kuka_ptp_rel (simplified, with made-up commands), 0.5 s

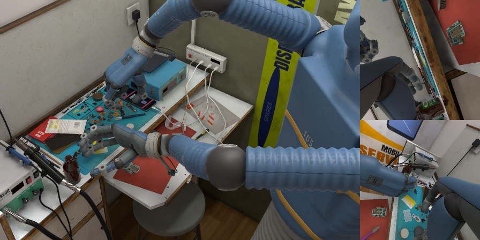R joints 123 -13 -46 113 -69 61 59, 641 -454 205, 0 0 -100, 96 30 0, 26, tips 29 39 176, 30 111 178, 11 70 120, -19 64 106. L joints 88 -14 51 76 1 62 -134, 790 -252 139, 94 23 -26, -24 97 0, 76, tips 27 -24 198, 37 -125 200, 7 -126 200, -22 -127 194. Torso joints 342. Camera 729 769 1240, -18 -72 -67, -98 21 3

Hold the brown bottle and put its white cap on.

R: PTP_REL {A1 -1.37, A2 3.32, A3 3.92, A4 -0.70, A5 2.63, A6 -3.14, A7 -4.67}
R: GRIP(25.9)
L: PTP_REL {A1 -1.58, A2 0.02, A3 -0.89, A4 -4.34, A5 -1.42, A6 -3.40, A7 0.89}
L: GRIP(60.8)
L: SET_thumb({thumb_x -0.1, thumb_y -14.9, thumb_z -2.0})
L: SET_index({index_x 0.0, index_y 7.7, index_z -1.0})
L: SET_middle({middle_x 0.0, middle_y 4.7, middle_z -1.1})
L: SET_ring({ring_x 0.0, ring_y 4.8, ring_z 0.0})
